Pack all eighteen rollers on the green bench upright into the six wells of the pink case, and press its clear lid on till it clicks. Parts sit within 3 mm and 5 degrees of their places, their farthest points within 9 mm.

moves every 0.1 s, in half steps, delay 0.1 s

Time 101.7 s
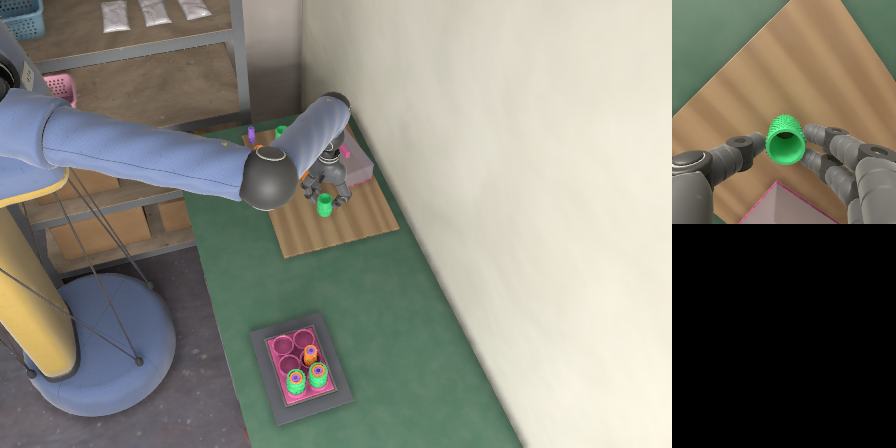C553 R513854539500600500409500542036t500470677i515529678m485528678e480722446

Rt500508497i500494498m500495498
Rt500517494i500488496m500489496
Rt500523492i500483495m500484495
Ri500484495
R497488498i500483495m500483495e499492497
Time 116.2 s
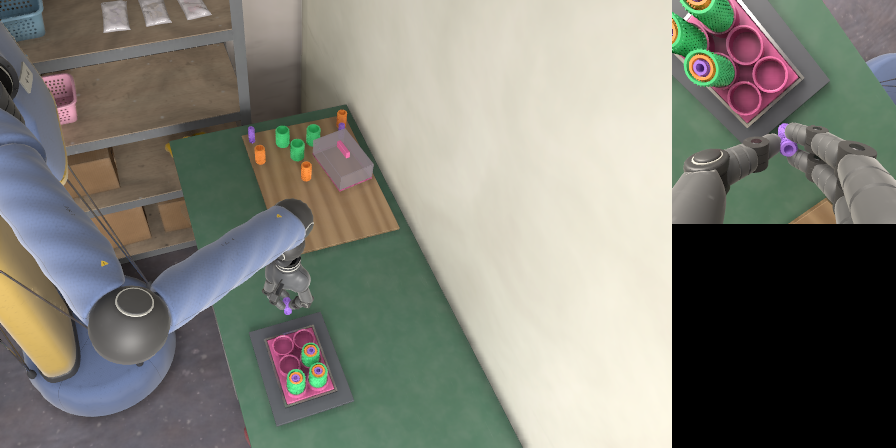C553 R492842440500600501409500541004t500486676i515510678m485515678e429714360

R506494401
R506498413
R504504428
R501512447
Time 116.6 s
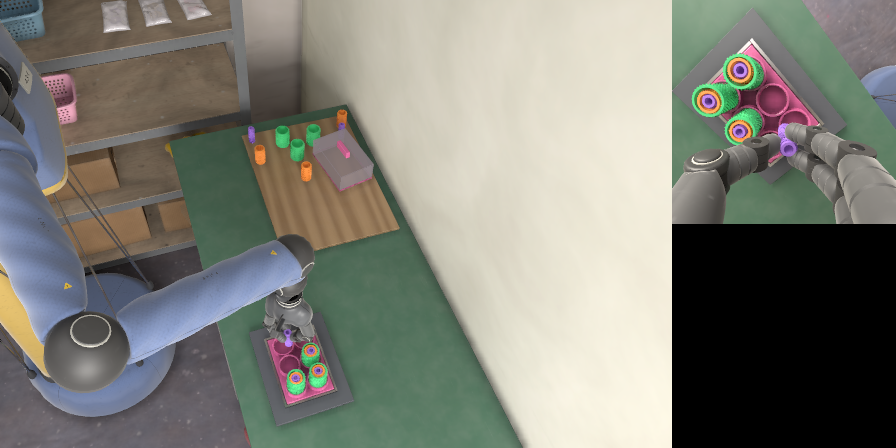C553 R493842419500600501409499541004t500486676i515510678m485515678e418715352

R500518465
R500512484
hold
hold
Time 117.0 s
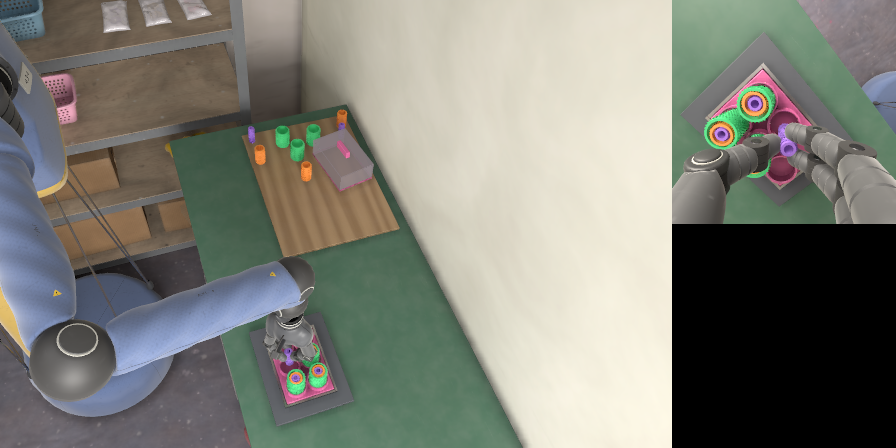C553 R494845412500600500409500541004t500486676i515510678m485515678e416716351

hold
R498508499502500504500
R501520498505500510500m500483493e524498514
R501526498e521500515
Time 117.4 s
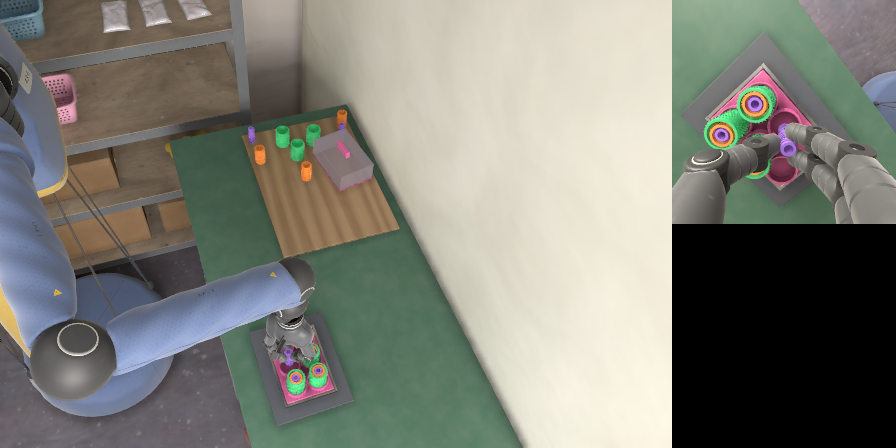C553 R494847412497600501409497541004t500486676i515510678m485515678e419716352

R500522500e515502509
R493516500
R496506502
hold
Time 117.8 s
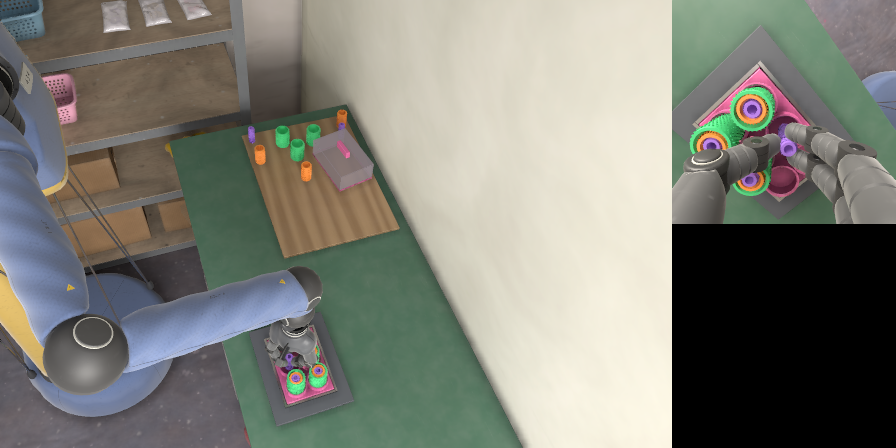C553 R494852412495600503409494541004t500486676i515510678m485515678e420716353

hold
hold
hold
R497498501500498500500t500513494i500491496m500487494
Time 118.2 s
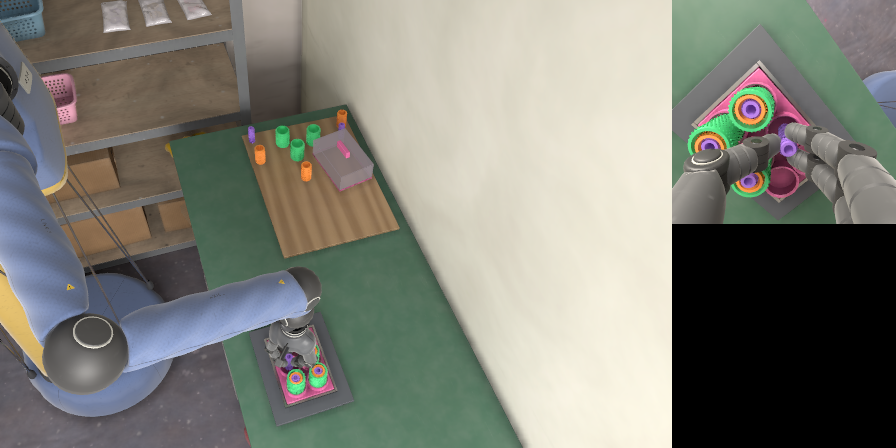C553 R494852412495600503409495541004t500486676i515510678m485514678e420716353

R497498501500496500500t500505498i500497499m500496498
R497498501500500500500t500499500i500501500m500501500
R497500501t500498500i500502500m500502500
R497502501500502500500t500497500i500503500m500503500
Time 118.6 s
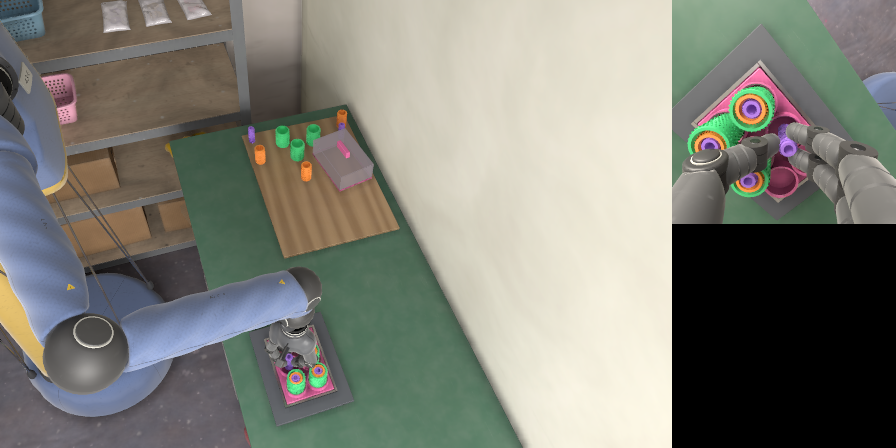C553 R494852412495600503409494541008t500484676i515512678m485516678e421716353

R497504501m500502500
hold
hold
Rt500501500
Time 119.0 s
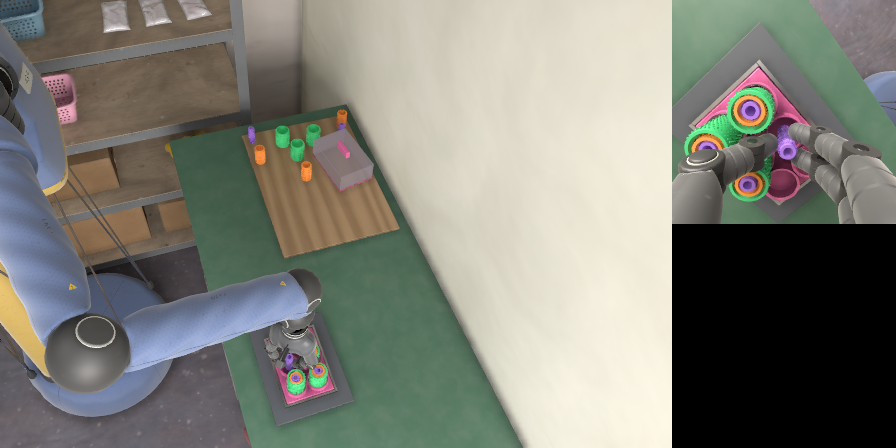C553 R494853411495600503409494541012t500482676i515514678m485518678e421716354

Rt500501500i500503500m500499500
Rt500499500
Rt500499500
hold
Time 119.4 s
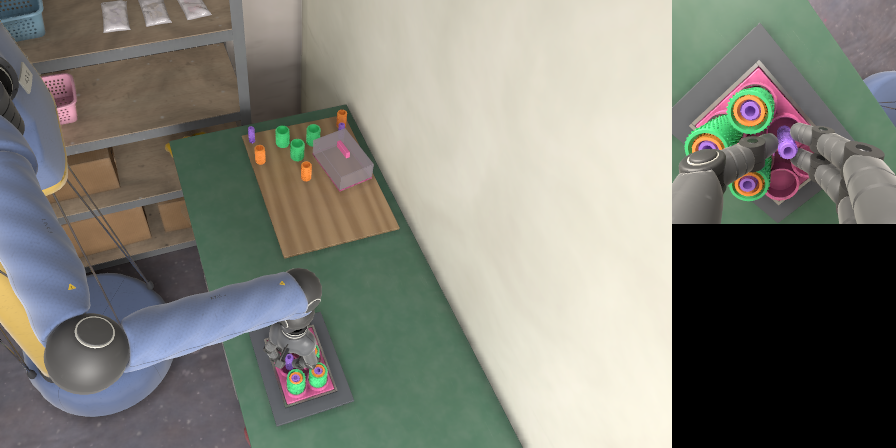C553 R494853411495600503409494541013t500482676i515517678m485518678e421716354

hold
R496496502500498500500t500493500i500507500m500507500
R496492502501496498500t500487500i500513500m500513500
R497478501498498496500i500512500
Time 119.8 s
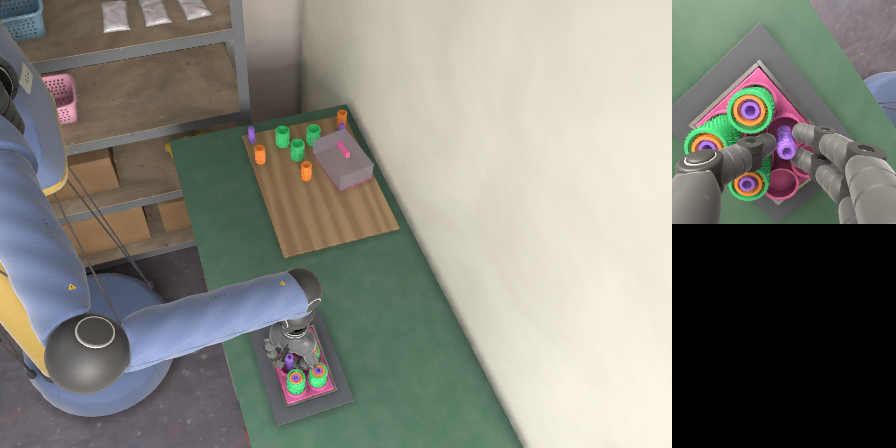C553 R494853412495600503408494540026t500475676i515523678m485523678e420716353

R498460503496500495500t500493500
R498444520497500493500
R496440537497500493500
R498456569
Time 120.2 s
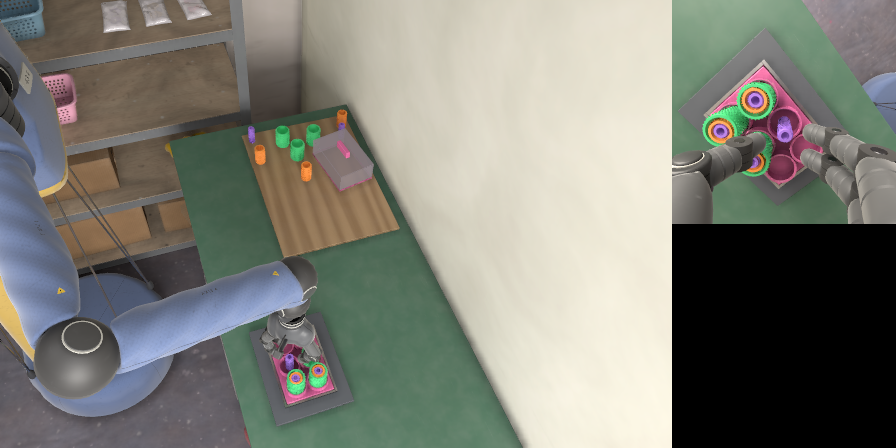C553 R494843415500600501408500540040t500468676i515530678m485530678e418715351

R501478596
R502492609e569490548
R500496612e571488552
R499496609500500500500e568492557
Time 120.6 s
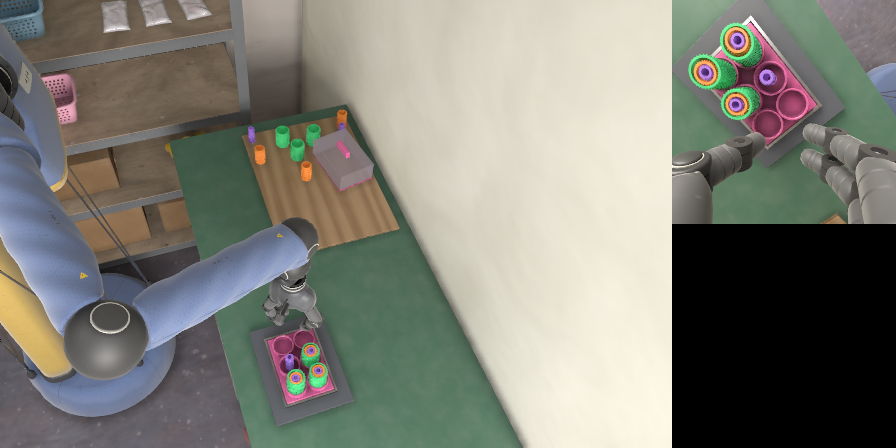C553 R495840438500600500408500540040t500468676i515530678m485530678e431713362

R496498607e566498561
R498496608e566500565
R499496609e565500567
R499498609e563500573
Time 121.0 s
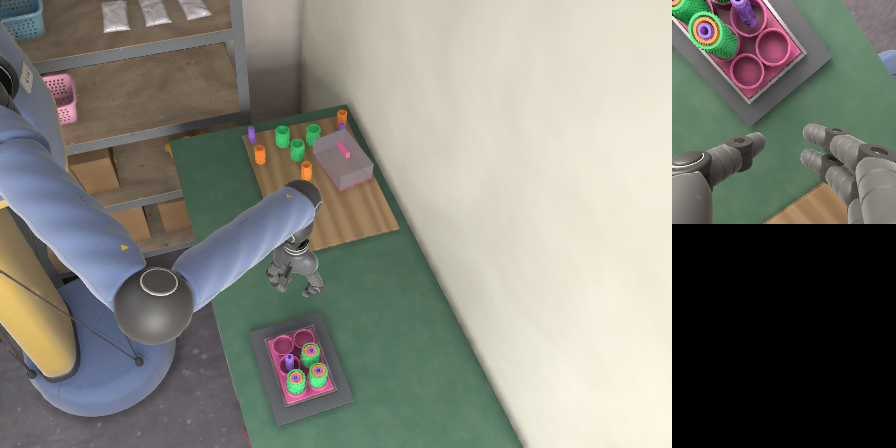C553 R495840462500600500408500540040t500468676i515530678m485530678e446712376

R499498609e561504574
R499496609e558502575
R498496608500502500500e556504581
R498496608e554502584
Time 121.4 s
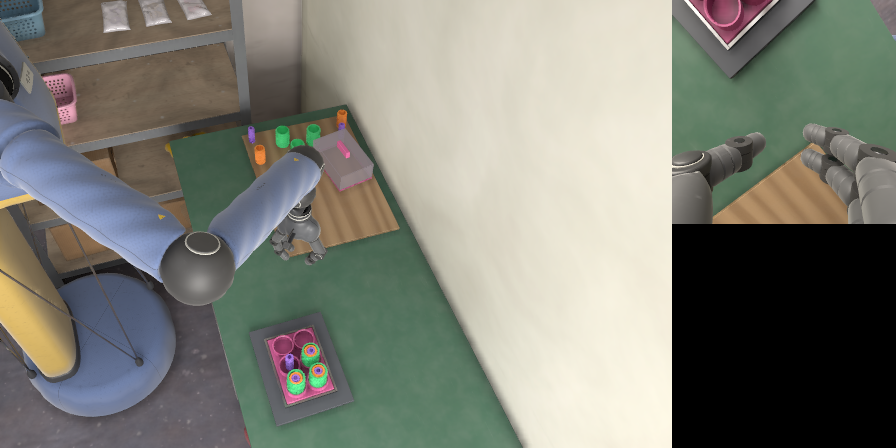C553 R496840486500600499409500540040t500468676i515530678m485530678e460712394

R500498608e551502587
R500498608
R498498608
R499496609
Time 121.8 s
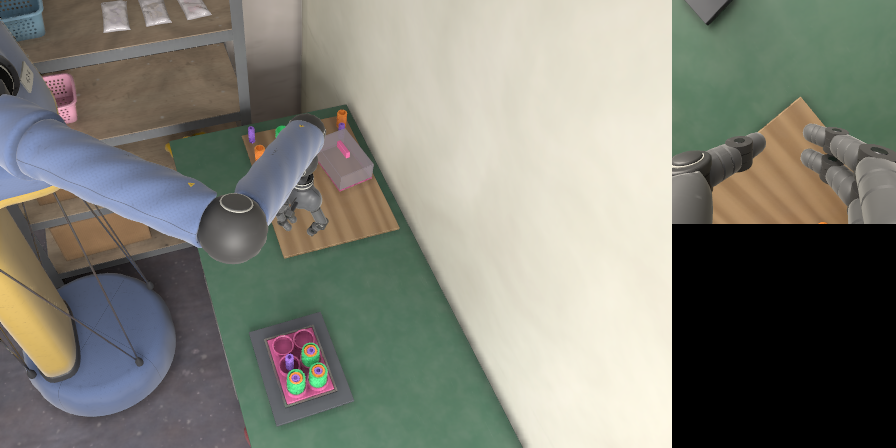C553 R496840510500600499409500541040t500468676i515530678m485531678e471713415

R499496609e537506594
R499498607e532506594
R499496609
R499496609
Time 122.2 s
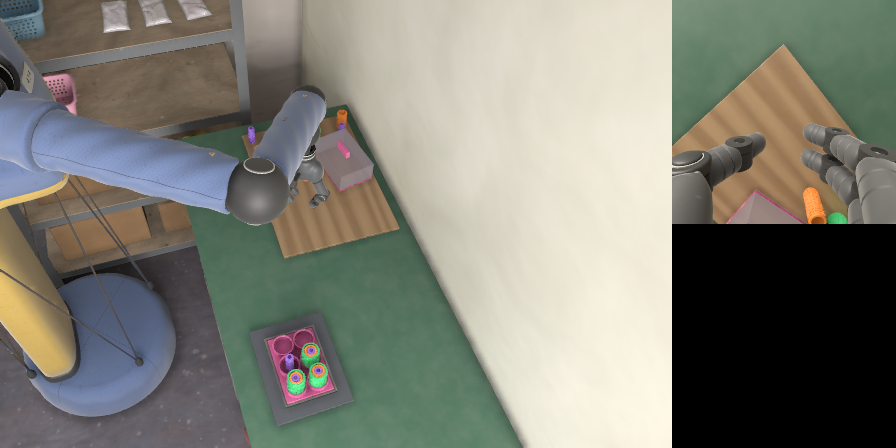C553 R497840534500600499409500541040t500468676i515530678m485531678e478714437

R500496608e520508598
R499498607e513506599
R498498604501502498500e510510595
R498504592e507512586
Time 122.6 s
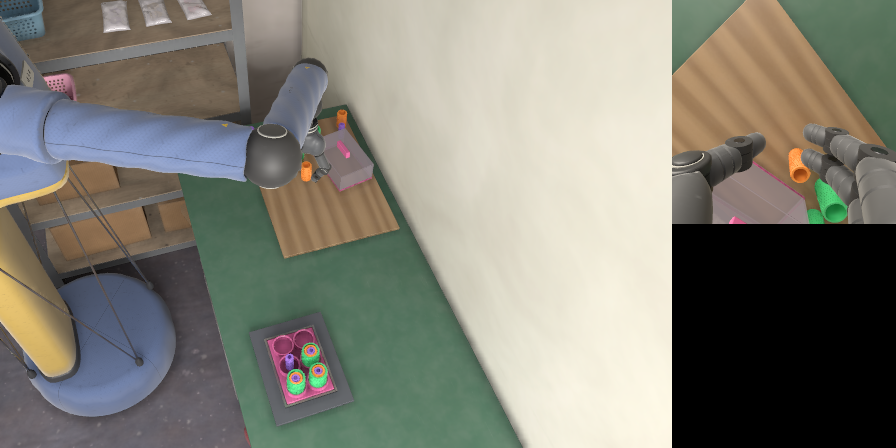C553 R498840558500600499409500541040t500468676i515530678m485531678e482715459

R497512575
R499512556
R499516537
R497514517
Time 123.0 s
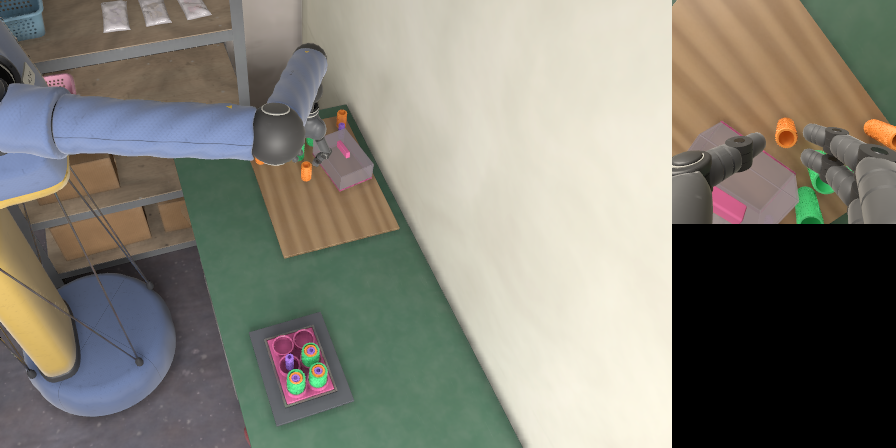C553 R498844570500600499409500542040t500468676i515530678m485531678e482718472

hold
hold
R499512502
R499528502t500503499i500497499m500497499
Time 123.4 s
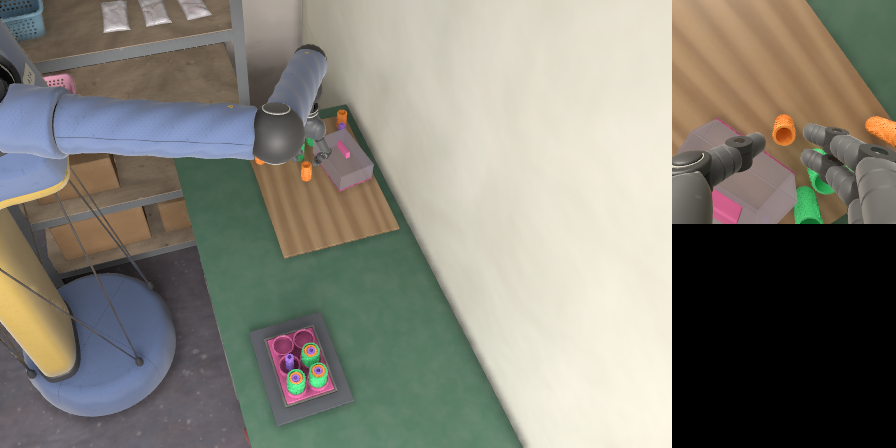C553 R498846571500600500409500541040t500468676i515530678m485531678e482720473

R499534502t500502500i500498500m500498500e498520508
R499532502t500503499i500497499m500497499
R497522501t500506499i500495499m500495499
R496514500t500500501i500500501m500500501
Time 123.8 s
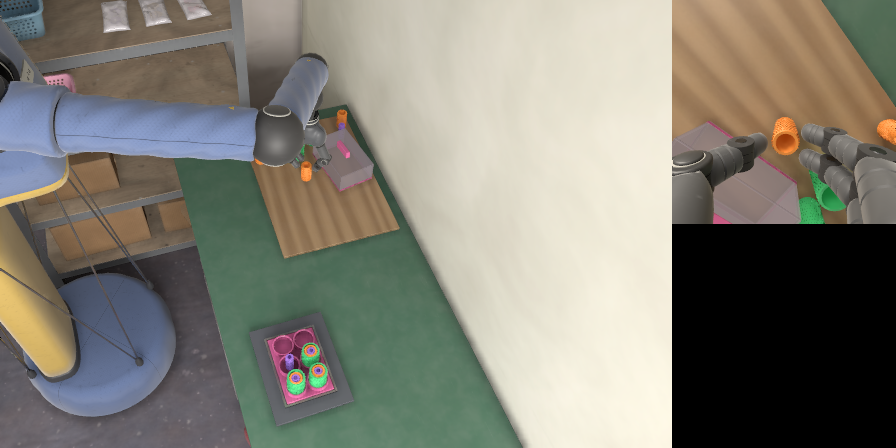C553 R498853571500600499409500541032t500472675i515527677m485527677e481723474

Rt500498501i500502501m500502501
hold
Ri500501500m500501500
hold
Rt500504500i500495500m500495500
hold
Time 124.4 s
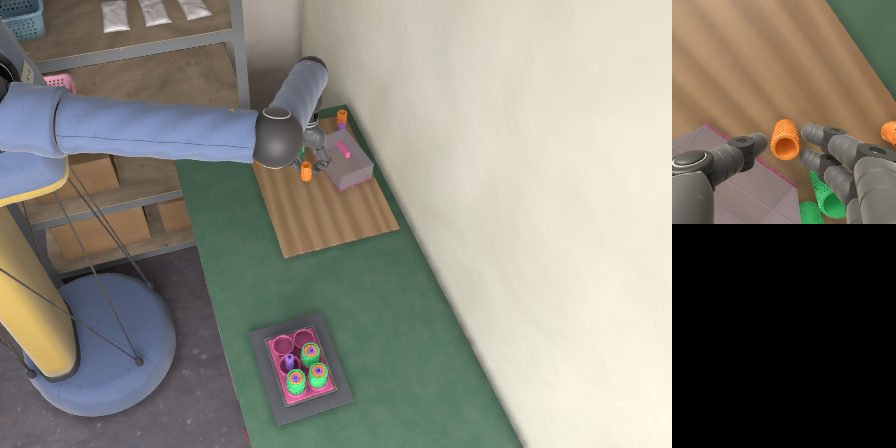C553 R498854571500600500409500541035t500470676i515528678m485528678e481724474

Rt500504500i500495500m500495500
Rt500504500i500495500m500495500
Rt500504500i500495500m500495500
Rt500499500i500494500m500494500
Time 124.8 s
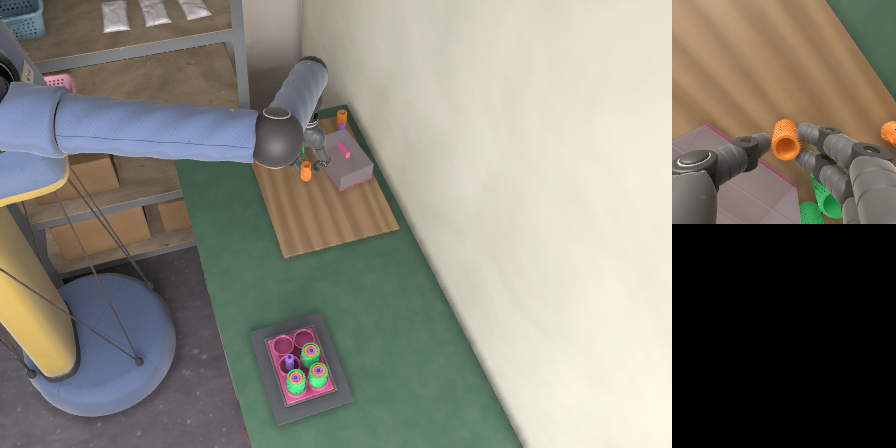C553 R498854571500600500409500541025t500475677i515522678m485522678e481724474

Rt500504499i500496499m500497499
Rt500514495i500491496m500491496
Rt500523491i500487494m500487494
Rt500523491i500485494m500485494
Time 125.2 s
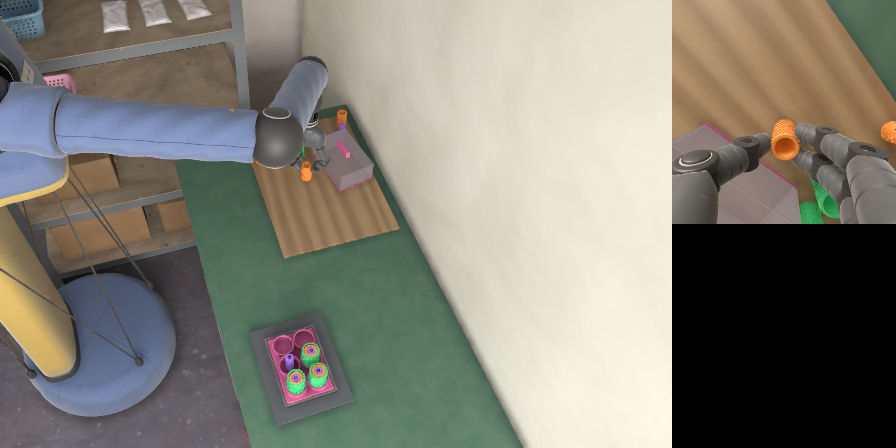C553 R498854571500600500409500541021t500477676i515520678m485520678e481724474

R497494501i500483494m500484494
R497482493
R496468479
R495462446
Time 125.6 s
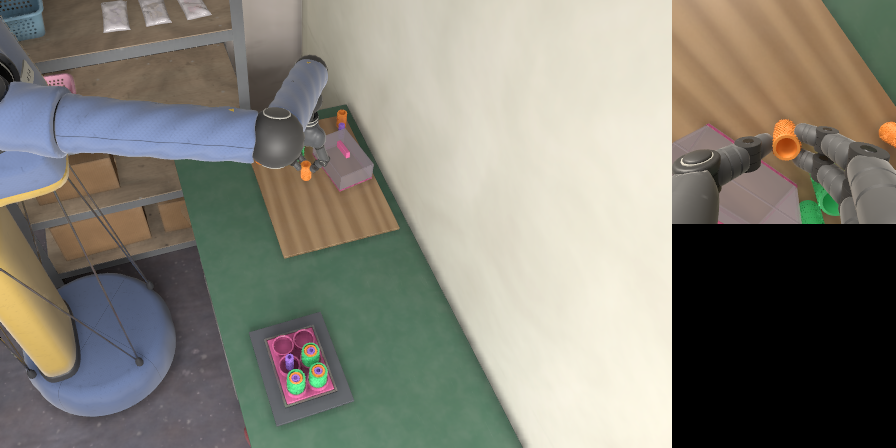C553 R498851569500600500409500541020t500478676i515520678m485520678e482722471

R496466414
R495474396e494482401
R495482392e489484398
R495486392e485486400
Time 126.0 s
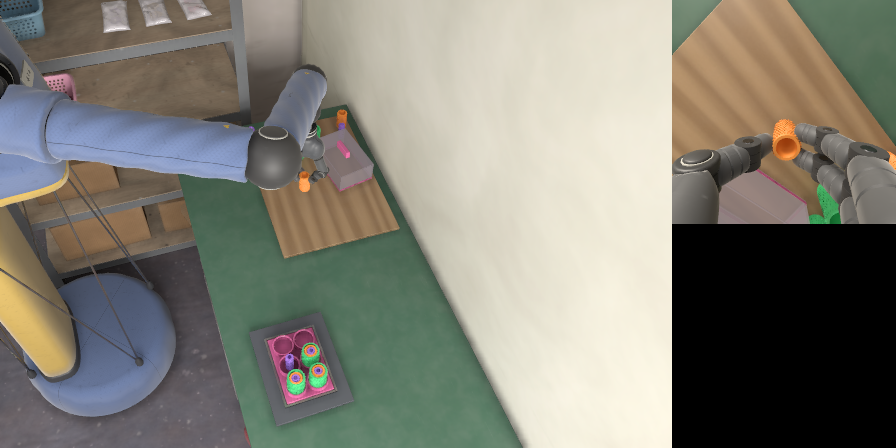C553 R497845547501600500409501541020t500478676i515520678m485520678e480717450

R494484394e481490400
R494484394
R495486392
R495486392
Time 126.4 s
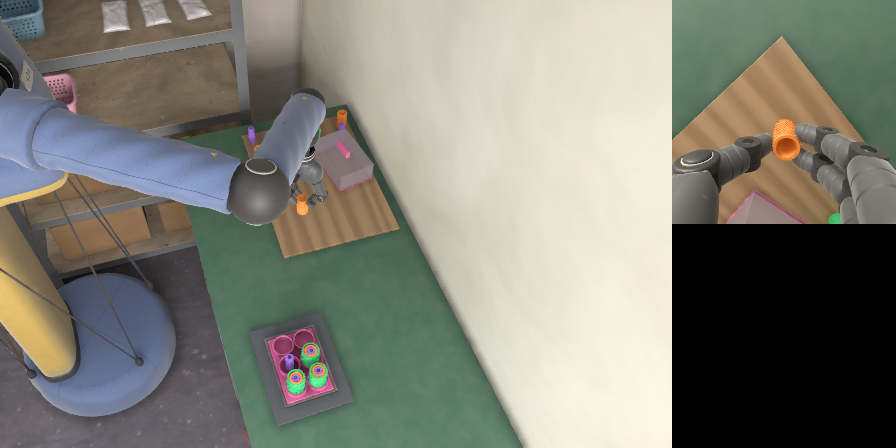C553 R497843523501600500409500541020t500478676i515520678m485520678e475715426

R495484392e465486404
R495484392e462482405
R495484392e456486406
R497484393
